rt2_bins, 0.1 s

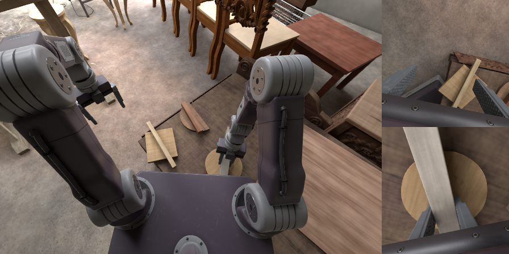R 269 -141 426, -17 3 -98, -20 -98 0, 35. L 374 351 639, 0 0 -100, 71 -70 0, 110. Camera 9 4 1165, 51 3 -86, 5 -100 0

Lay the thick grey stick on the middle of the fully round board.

0 128 128 126 128 128 128 255 128 128 128 128 128 128 0
